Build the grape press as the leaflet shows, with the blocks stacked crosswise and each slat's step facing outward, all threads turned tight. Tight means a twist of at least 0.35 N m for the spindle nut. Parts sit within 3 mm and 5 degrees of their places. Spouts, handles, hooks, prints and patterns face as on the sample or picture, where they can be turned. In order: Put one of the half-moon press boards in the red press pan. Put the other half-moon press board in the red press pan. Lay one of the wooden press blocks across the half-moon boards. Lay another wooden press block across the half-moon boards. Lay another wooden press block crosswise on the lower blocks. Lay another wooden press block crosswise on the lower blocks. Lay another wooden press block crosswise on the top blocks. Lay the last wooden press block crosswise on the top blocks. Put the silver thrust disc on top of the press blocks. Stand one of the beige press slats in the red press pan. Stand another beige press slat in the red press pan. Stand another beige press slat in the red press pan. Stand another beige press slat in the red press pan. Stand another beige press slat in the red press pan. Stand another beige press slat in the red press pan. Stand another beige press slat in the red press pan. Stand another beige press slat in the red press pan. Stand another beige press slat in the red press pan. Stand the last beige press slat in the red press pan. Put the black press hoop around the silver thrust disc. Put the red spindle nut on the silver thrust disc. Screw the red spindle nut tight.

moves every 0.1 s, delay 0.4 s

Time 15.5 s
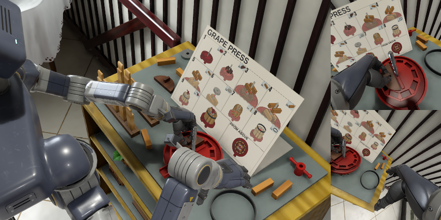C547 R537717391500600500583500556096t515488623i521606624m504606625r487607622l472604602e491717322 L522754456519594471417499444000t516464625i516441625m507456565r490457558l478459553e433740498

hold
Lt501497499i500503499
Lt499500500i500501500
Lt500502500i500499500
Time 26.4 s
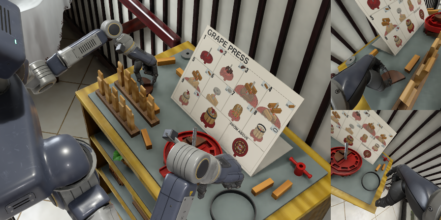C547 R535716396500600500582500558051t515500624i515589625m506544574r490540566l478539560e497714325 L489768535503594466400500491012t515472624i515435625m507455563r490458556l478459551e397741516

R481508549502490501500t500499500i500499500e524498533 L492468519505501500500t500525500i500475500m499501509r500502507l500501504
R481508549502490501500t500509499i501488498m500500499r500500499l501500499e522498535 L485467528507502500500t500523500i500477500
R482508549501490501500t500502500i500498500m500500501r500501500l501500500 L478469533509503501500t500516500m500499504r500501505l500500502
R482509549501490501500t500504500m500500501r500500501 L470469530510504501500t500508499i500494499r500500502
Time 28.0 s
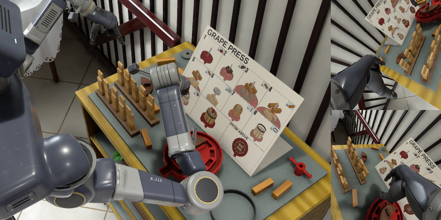C547 R506730480490599503536501593021t515521624i515571625m506544575r490540566l479539560e523709384 L454733551500600500400500502065t515509624i515401626m506456574r490460566l478461559e378731523

R483509548501490501500e482494541
R484511547501490502500e479493541
R484514546501491502500
R486522542501491501500
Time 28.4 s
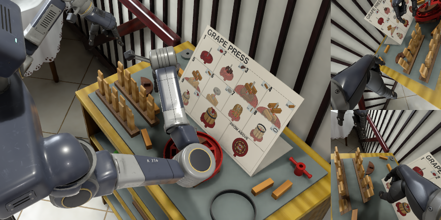C547 R499734502487599502521501598021t515521624i515571625m506544575r490540566l479539560e519708403 L454733551500600500400500502065t515509624i515401626m506456574r490460566l478461560e378731523

R488529535502492501500
R493534523502493502500
R497535512501494501500
R500530503501496500500
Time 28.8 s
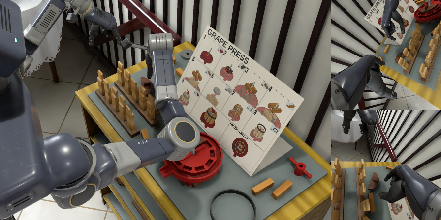C547 R491741526485599499504501600021t515521624i515571625m506544575r490540566l479539560e507705426 L454733551500600500400500502065t515509624i515401626m506456574r490460566l478461560e378731523

R500522499501498500500
R501512498
hold
hold
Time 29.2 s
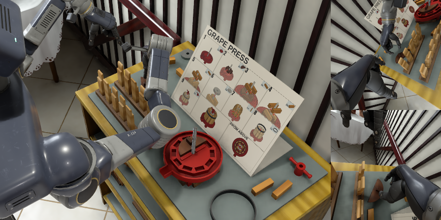C547 R488755535483599498494501600021t515521624i515571625m506544575r490540566l479539560e498710432 L454733551500600500400500502065t515509624i515401626m506456574r490460566l478461560e378731523

hold
hold
hold
R500498497 L500499497
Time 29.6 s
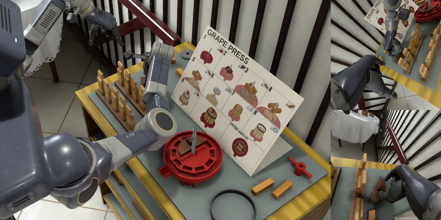C547 R488760535483599499493500600021t515521624i515571625m506544575r490540566l479539560e497711432 L454733551500600500400500502065t515509624i515401626m506456574r490460566l478461560e378731523

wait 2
R499499498
hold
R499500498t500504500i500497500
R500508498t500505500i500496500
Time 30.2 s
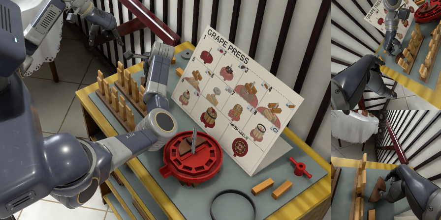C547 R488760535483599499493500600021t515521624i515571625m506544575r490540566l479539560e498711432 L454733551500600500400500502065t515509624i515401626m506456574r490460566l478461560e378731523

R500516498500499500500t500505500i500495500
R500518499t500504500i500495500
R500514499t500504500i500495500
R500508498t500504500i500495500
R499502498t500504500i500495500
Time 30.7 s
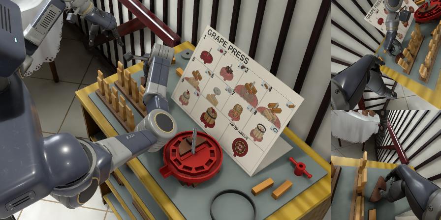C547 R488763535483599498492500600015t515526624i516568625m506544575r490540566l479539560e497713432 L454733551500600500400500502065t515509624i515401626m506456574r490460566l478461560e378731523

Rt499504500i500495500
Rt499504500i500495500
Rt500504500i501495500
Rt500505500i501494500
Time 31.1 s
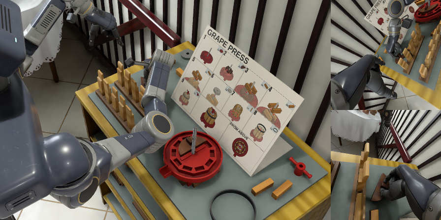C547 R488768535483599498492500600007t516531624i516562626m506544575r490540566l479539560e495714432 L454733551500600500400500502065t515509624i515401626m506456574r490460566l478461560e378731523

Rt500503499i500496499
Rt501508497i501491496m500500498r500500498l500500498
Rt501513495i502487494m500500497r500500497
R500498499t502515495i503487495m500500497r500500497l500500497
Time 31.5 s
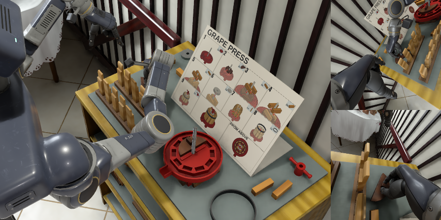C547 R488768535483599498492500600002t515534625i516557626m506544575r490540566l479539560e495714432 L454733551500600500400500502065t515509624i515401626m506456574r490460566l478461560e378731523

R500489499i502487495m500500497r500500497
R499477498m500500497r500500497l501500498e507489500
R500463497500504500500i502486495m500500497r500500497l501501498e512484497
R501454495500508500500m500500497r500500497l501501498e515482495
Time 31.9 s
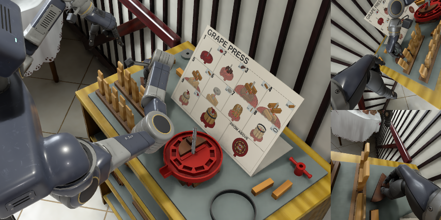C547 R488768535483599498492500600000t515535624i516556625m506544572r490540564l479539557e495714432 L454733551500600500400500502065t515509624i515401626m506456574r490460566l478461560e378731523

R504449489500510500500m500500497r500500497l500500498e518482491
R507450482500510501500m500500497l500500498e521483486
R512456473500511501500m500500497r499501498l500500498
R516464465500511500500
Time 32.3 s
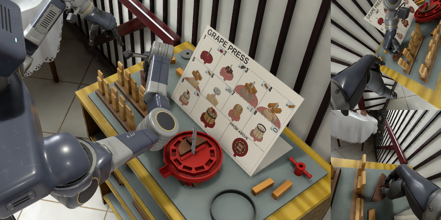C547 R488754535483599500498500600000t515535624i517556625m506544568r491540560l479540555e500709431 L454733551500600500400500502065t515509624i515401626m506456574r490460566l478461560e378731523

R519472458500512500500m500501497l500501499
R521478455500512500500r500501499l500501499
R522483453499512500500e521500462
R522486452499512501500e518500462
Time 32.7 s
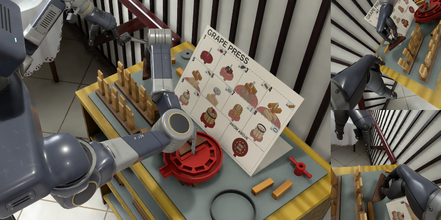C547 R493735524483599503514500599000t515535624i517556626m506544565r490540558l479540552e511703421 L454733551500600500400500502065t515509624i515401626m506456574r490460566l478461560e378731523

R522487452499512501500r500501499l500501499e515501461
R522487452500512500500e512501461
R522486452500512500500e510500461
R522486452499512501500e507501463
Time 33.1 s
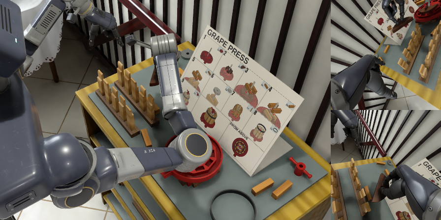C547 R502727504484599506532500595001t515535624i517556626m506545563r490541557l478541551e520704404 L454733551500600500400500502065t515509624i515401626m506456574r490460566l478461560e378731523

R523486452499512501500e505500463
R523487452499512500500e503499462
R523486452500512500500e501498461
R522486452500512500500
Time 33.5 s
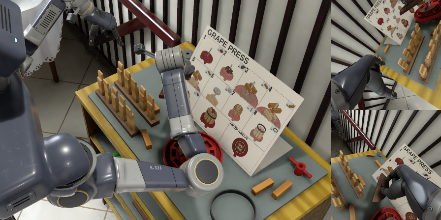C547 R512721484485598509549499587001t515535624i517556626m506545562r490542556l478542551e524704387 L454733551500600500400500502065t515509624i515401626m506456574r490460566l478461560e378731523

R522488452499512500500t503514495r499501500
R522492453499512501500
R521502456500510501500e489510464
R518513461500509500500e486514466
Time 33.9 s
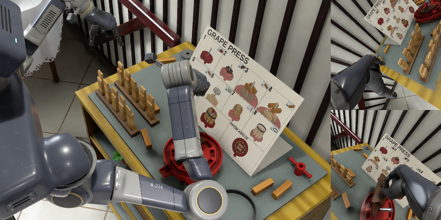C547 R522715464487598512565499576001t515535624i517556626m506545562r490542556l478542551e525704370 L454733551500600500400500502065t515509624i515401626m506456574r490460566l478461560e378731523

R512527472499509500500e484522473
R507539482499509500500e482527482
R503547492500507500500e481530487
R500550498500504500500e480531491 L499500500
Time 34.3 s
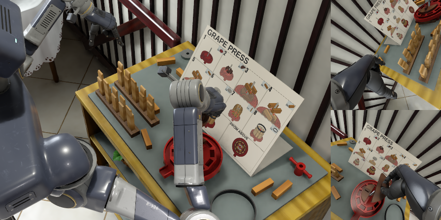C547 R531716445489598514576500565001t515535624i517556626m506545562r489543556l478542551e520708354 L454733551500600500400500502065t515509624i515401626m506456574r490460566l478461560e378731523

R498545501e481527495
R497538502e483522497
R496529503500500499500e488516499
R496521504
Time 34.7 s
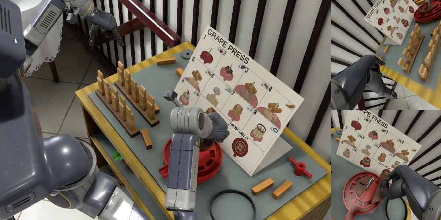C547 R533736440490598514582500557001t515535624i517556626m506545562r489543556l478542551e511721347 L454733551500600500400500502065t515509624i515401626m506456574r490460566l478461560e378731523

R497511503
hold
hold
hold
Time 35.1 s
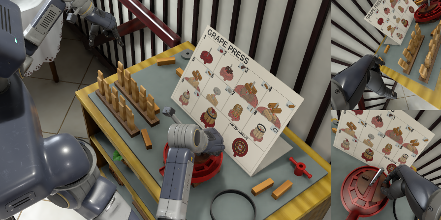C547 R532749442490599514583500556001t515535624i517556626m506545562r489543556l478542551e505728347 L454733551500600500400500502065t515509624i515401626m506456574r490460566l478461560e378731523

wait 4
R499503501500504500500
R498507502499507500500
R497508502499505500500t504514496
R498506501500503499500
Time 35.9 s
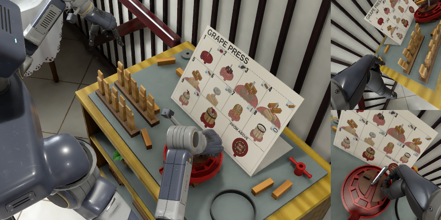C547 R531750442490599514583500556001t515535624i517556626m506545562r489543556l478542551e505729347 L454733551500600500400500502065t515509624i515401626m506456574r490460566l478461560e378731523

R498503501
R498501501500500500500
R498501501
R499501500
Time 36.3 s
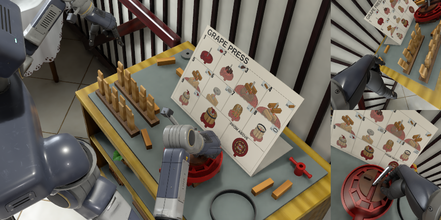C547 R531753443492599514587500550001t516535624i517556626m506545562r489543556l478542551e504731349 L454733551500600500400500502065t515509624i515401626m506456574r490460566l478461560e378731523

R499501500
hold
hold
Rt502511497i501490496 L509497500
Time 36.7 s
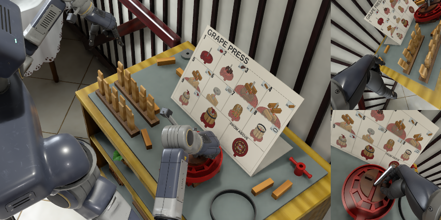C547 R531754444492599514587500550001t516535624i517556626m506545562r489543556l478542551e504731350 L454733551500600500400500502065t515509624i515401626m506456574r490460566l478461560e378731523

Rt501504499i500496499 L519496502
Rt500499500i500501500 L532502504
R499498499t500498500i500502500 L541509505501501500500
R499490499t501497500i500503500 L543512504504504500500
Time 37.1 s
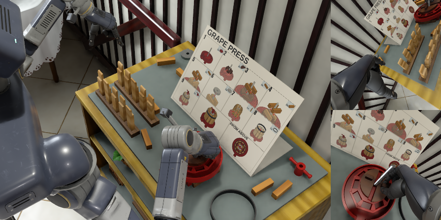C547 R530754444492599514587500550001t516535624i517556626m506545562r489543556l478542551e504731350 L455733551500600500400500502065t515509624i515401626m506456574r490460566l478461560e379730524

R502483498t501496500i500504500 L540513503508508499500
R511484493t500489500i499512500m500499505r500500503l500498503e508488498 L534511502510512498500
R523490488499500499500t499482500i499519500m500499504r500499504l501497505e506488493 L529510501512513498500
R536499483497500498500t499476500i499524500m500499507r500498507l501498506e503490491 L527510500512514498500
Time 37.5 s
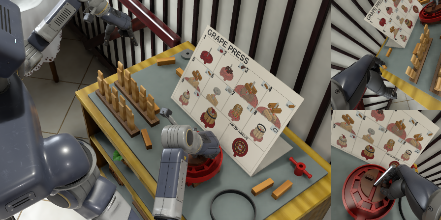C547 R530752444492599514587500550005t515532625i517559626m506545562r489543556l478542551e505731350 L471736553499600502400499504065t515509624i515401626m506456574r490460566l478461560e389727527

R545507481496500498500t500474500i500526500m500500506e502491492 L526510501512514497500
R549511481496499497500t500483499i500518499m500500506r500501503l500500504e502492494 L525509501511514496500
R549512481496499497500t500492499m500500504r500500502l500500502e503493497 L524509501511514496500
R548513482496500497500e505493500 L524509501511513495500
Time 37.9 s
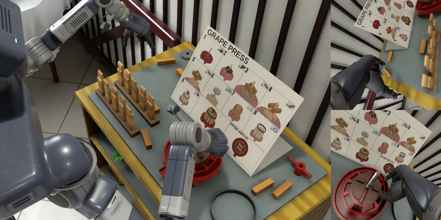C547 R540749440493599512587500550032t515514625i516579626m506544567r490541561l478539555e507726347 L486741554504598517403499523065t515509624i515401626m506456574r490460566l478461560e397726528

R547514483496500496500t500499500r500499502l501500501e507492503 L523509501511513494500
R542514484496500497500 L522511500510514494500
R535513486497500497500 L522511500510514494500
R524513490498500498500 L522512499510514493500
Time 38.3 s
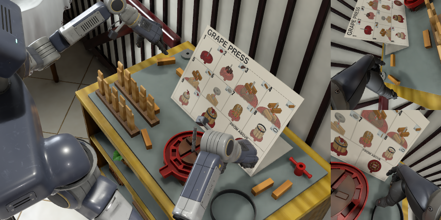C547 R562754431496600505586501551057t515498624i516596625m506544574r490541565l478539559e509723345 L497745555514594531410500543065t515509624i515401626m506456574r490460566l478461560e402726528

R514513494 L522513497509514492500
R506508497 L521515495509514492500
R501502499500500499500 L521517493509514492500
L519519490508513491500e508507492
